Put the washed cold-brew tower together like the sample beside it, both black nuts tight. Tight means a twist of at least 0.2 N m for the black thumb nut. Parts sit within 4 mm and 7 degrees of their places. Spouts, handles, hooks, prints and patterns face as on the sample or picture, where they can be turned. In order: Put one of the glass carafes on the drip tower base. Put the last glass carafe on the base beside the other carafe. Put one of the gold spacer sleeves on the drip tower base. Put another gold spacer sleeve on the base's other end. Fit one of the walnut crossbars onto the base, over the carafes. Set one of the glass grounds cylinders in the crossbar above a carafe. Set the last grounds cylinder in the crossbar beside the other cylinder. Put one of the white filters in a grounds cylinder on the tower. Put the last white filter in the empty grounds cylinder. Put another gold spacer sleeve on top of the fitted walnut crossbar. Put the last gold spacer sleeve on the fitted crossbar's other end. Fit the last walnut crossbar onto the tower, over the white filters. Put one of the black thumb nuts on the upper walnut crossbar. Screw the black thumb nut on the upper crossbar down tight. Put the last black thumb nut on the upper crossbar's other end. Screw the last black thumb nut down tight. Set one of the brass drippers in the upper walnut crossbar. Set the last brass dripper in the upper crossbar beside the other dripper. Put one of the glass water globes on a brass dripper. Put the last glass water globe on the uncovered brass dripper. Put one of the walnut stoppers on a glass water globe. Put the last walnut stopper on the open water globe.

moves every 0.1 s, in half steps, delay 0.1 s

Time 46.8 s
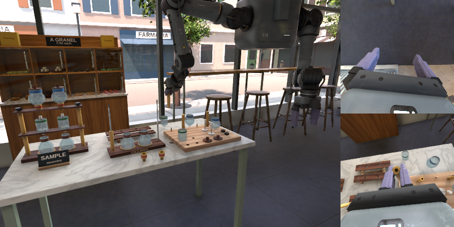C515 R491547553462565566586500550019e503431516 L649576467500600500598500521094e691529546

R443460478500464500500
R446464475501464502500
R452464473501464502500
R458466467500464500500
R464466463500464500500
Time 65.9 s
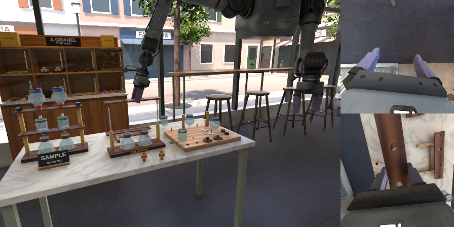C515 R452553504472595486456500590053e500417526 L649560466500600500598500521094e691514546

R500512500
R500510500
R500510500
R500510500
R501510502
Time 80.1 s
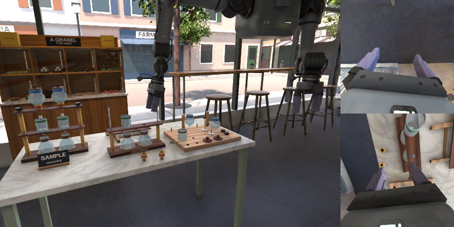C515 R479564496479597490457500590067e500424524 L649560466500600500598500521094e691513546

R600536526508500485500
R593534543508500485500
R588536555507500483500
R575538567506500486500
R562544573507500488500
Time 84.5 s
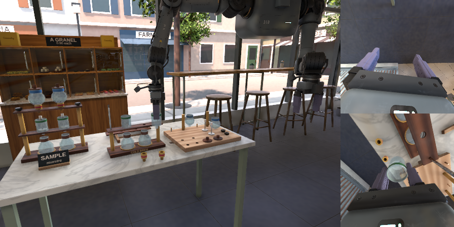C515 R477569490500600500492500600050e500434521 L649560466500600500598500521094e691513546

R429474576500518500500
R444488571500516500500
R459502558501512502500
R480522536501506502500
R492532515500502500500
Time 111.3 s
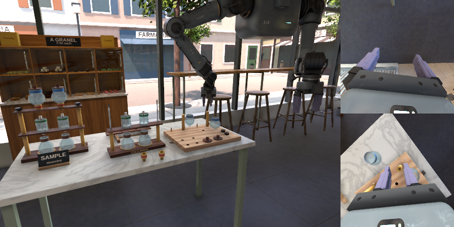C515 R560578581503591542600500493036e505464527 L649560466500600500598500521094e691514546

R500506500
hold
hold
hold
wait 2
R498524501
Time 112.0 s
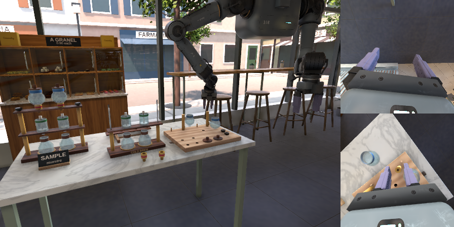C515 R560579581503591542600500493036e505464527 L649560466500600500598500521094e691514546

R500550500
R502554501
R502546501500500500472
R500528500
R499510498
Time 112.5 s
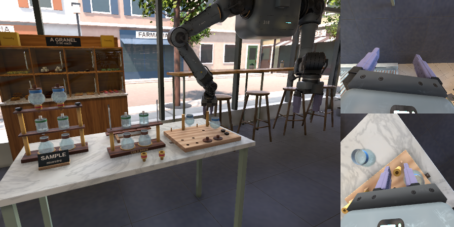C515 R560591581503591542600500493034e509473528 L649560466500600500598500521094e691514546

hold
hold
R500500500
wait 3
R500478500
R498456501
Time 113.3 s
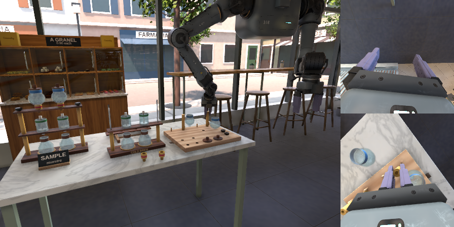C515 R561590581503591542600500493018e508472528 L649560466500600500598500521094e691514546

R480450502500496500500
R459456504500488500500
R429464507500476500500
R404468508500468500500
R392468510502466499500
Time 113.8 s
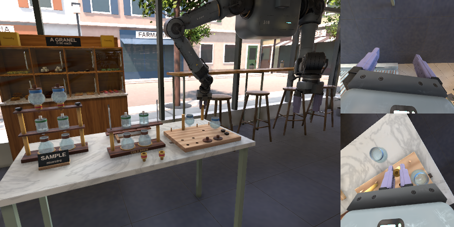C515 R546578582496591542600500509018e502457527 L649560466500600500598500521094e691514546

R390468509500464500500
R390468504500464500500
R392466502501464502500
R393466491501462502500
R396466482500462500500
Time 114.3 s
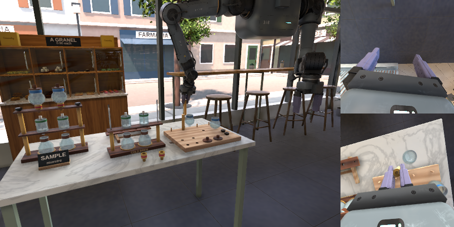C515 R516569583482591538590500543018e499440526 L649560466500600500598500521094e691514546

R399464472500462500500
R403464465500462500500
R409464455500462500500
R412462445500462500500e504444499
R417462435498464501500
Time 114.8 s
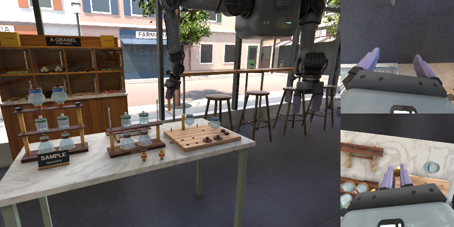C515 R492560574471591531572499570018e499428524 L649560466500600500598500521094e691514546

R423462427498464501500
R428462422501462502500
R431464417501464502500
R434464415500466500500
R434462415500464500500
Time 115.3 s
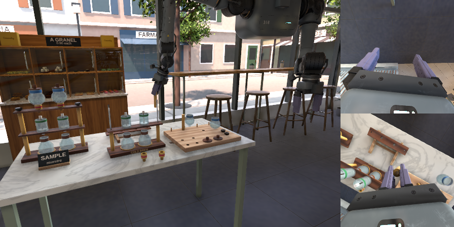C515 R469549550461591517540500592018e502411523 L649560466500600500598500521094e691514546

R434462415500464500500
R434464414500466500500
R434464414498466501500
R434462415498464501500
R436462415500464500500
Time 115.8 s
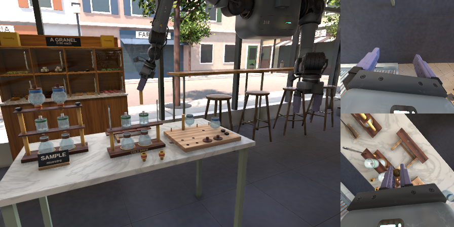C515 R451539527458591503507500600018e505404521 L649560466500600500598500521094e691514546

R436462413500464500500
R436462415500464500500
R437462417501466502500
R436464415498466501500
R439466418498466501500
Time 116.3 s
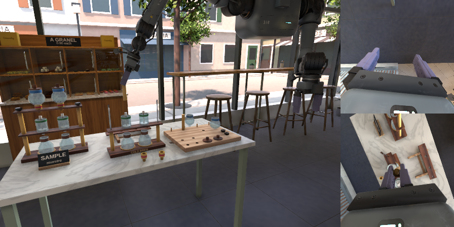C515 R435529506459591491477500597018e505403520 L649560466500600500598500521094e691514546

R448478432500470500500
R461496447500478500500
R478518469500488500500
R492530488499494502500
R499522496
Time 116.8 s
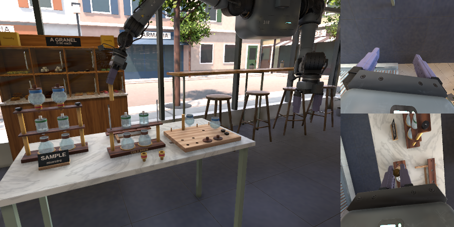C515 R424529491462591482456500590018e503412519 L649560466500600500598500521094e691514546

R500506500500500500500
hold
R498498501
hold
hold
hold
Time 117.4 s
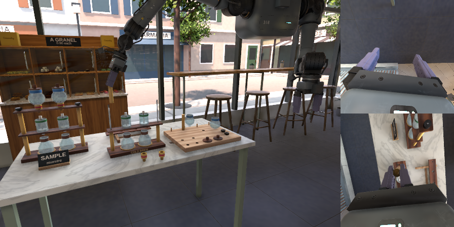C515 R424530491462591482456500590018e503413519 L649560466500600500598500521094e691514546

R492500494
R484502488
R486504488
R491504490
R494502495
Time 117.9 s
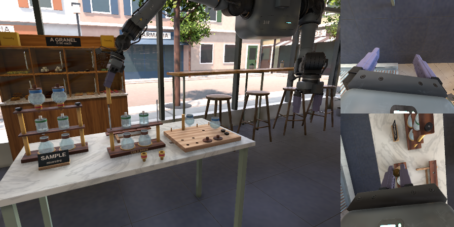C515 R421531489462591482456500590018e502416519 L649560466500600500598500521094e691514546

R496504499
R498510499
R500516500
R500518500
R500520500
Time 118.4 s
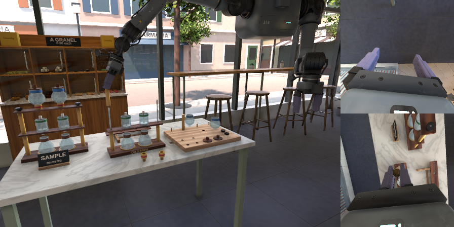C515 R420534489462591482456500590018e501419519 L649560466500600500598500521094e691514546

R500518500
R500514500
hold
R500502500
hold
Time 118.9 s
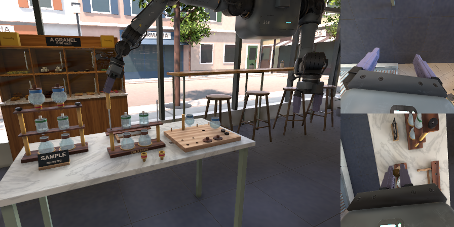C515 R420537489462591482457500590018e501422520 L649560466500600500598500521094e691514546

R500500500
R500504500
R500526500
R500550500
R500570500
R500580500
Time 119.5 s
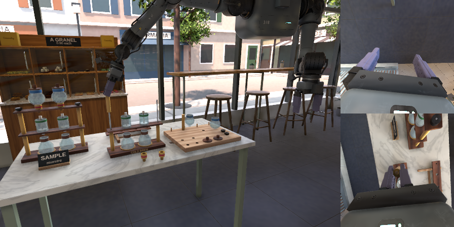C515 R420545489462591482456500590018e500432521 L649560466500600500598500521094e691514546

R501580502
R500572500
R500554500
R500532500
R498512501
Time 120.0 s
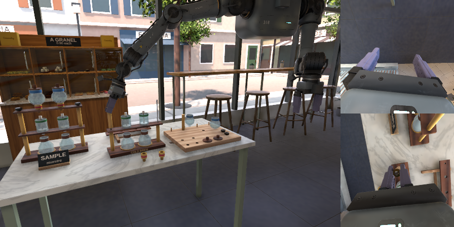C515 R420564489462591481456500590018e502451523 L649560466500600500598500521094e691513546

hold
hold
hold
R501502502500500500514
hold
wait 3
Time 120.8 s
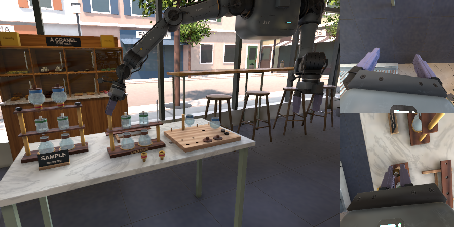C515 R420565489462591482457500590032e502452523 L649560466500600500598500521094e691514546

hold
R499498498
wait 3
R500476500
R500448500500500500504
R498424499
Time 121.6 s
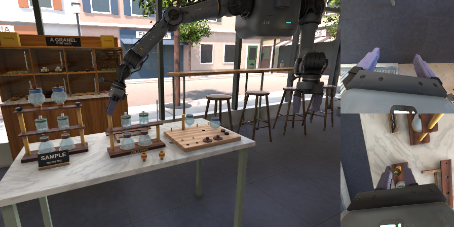C515 R420561489462591482457500590032e500445523 L649560467500600500598500521094e691513546

R500418500
R506436506
R513462515501500498500
R533490538503500495500
R553506563504500493500
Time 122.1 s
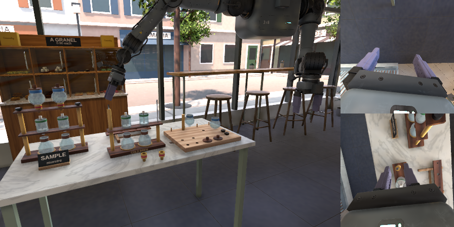C515 R422545491462591482457500590036e500426520 L649560466500600500598500521094e691514546

R565518576505500490500
R566522580505500490500
R568526580503500491500
R568526580503500491500
R568528580505500490500
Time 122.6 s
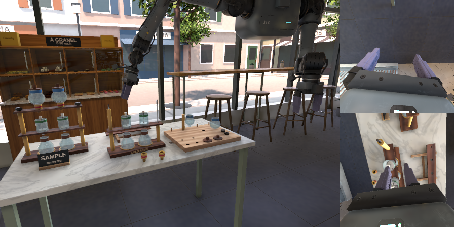C515 R441550512470594486457500590036e501419519 L649560466500600500598500521094e691514546

R566528580505500490500
R568528580505500488500
R570528577505500490500
R573528574505500490500
R577528573505500490500
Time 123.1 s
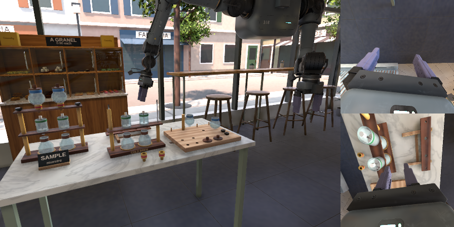C515 R460558534479597490457500590036e500422521 L649560466500600500598500521094e691513546

R579528568505500490500
R584528562505500490500
R590528554503500491500
R590526550503500491500
R593526545505500488500
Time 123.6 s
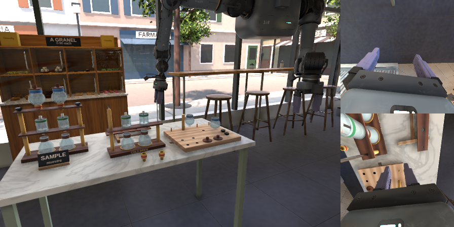C515 R483565551488599494457500590036e499429523 L649560466500600500598500521094e691514546

R598526539505500490500
R600526532505500490500
R600528526505500490500
R587532519504500493500
R569536514504500493500
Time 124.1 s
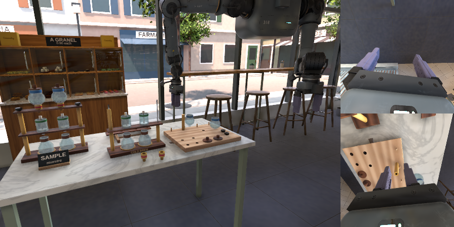C515 R510573560497600499457500590036e499438526 L649560466500600500598500521094e691514546

R540540509
R515538502
R504522499
R500506500
hold
